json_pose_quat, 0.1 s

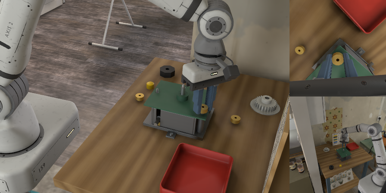R 572 114 949, 0 0 -100, -71 -70 0, 23. Base. Camera 641 -534 1412, -27 78 -56, 95 33 0
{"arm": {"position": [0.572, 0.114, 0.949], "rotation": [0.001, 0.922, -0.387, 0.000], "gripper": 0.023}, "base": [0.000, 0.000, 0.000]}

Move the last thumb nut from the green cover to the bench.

{"arm": {"position": [0.578, 0.114, 0.971], "rotation": [0.000, 0.870, -0.492, 0.000], "gripper": 0.000}}
